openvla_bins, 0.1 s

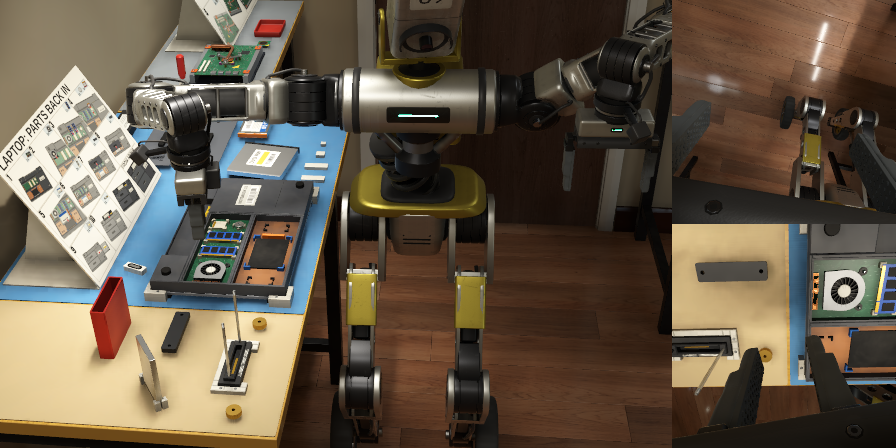R -232 2 1585, 3 84 55, -9 -54 84, 35. L 431 -66 1496, 3 84 55, -100 -2 9, 110. Base. Camera 1054, -3 -83 -55

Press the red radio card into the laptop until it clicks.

128 128 128 128 128 128 81 128 128 128 128 128 128 255 129 128 126
